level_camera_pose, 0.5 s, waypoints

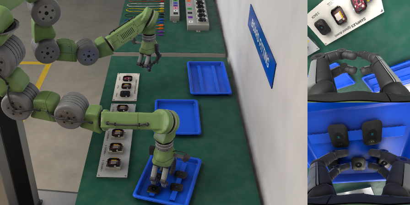R 33 1076 1130, 0 100 0, -34 0 -94, 42, tips 18 -29 130, 18 29 131, -18 29 130, -18 -29 130. L -24 984 1762, 0 100 0, 51 0 86, 0, tips 0 0 147, 18 -11 108, -18 -11 108, -18 12 108. Base. Camera 1883, 0 55 83, 100 0 0
R508769532500600500466500406042t500500500i500500500m500500500r500500500 L494746690500600500551500586000t500500500i500500500m500500500r500500500 B500500500

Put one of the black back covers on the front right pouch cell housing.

R508770532500600500466500406028t500506500i500493500m500493500r500507500
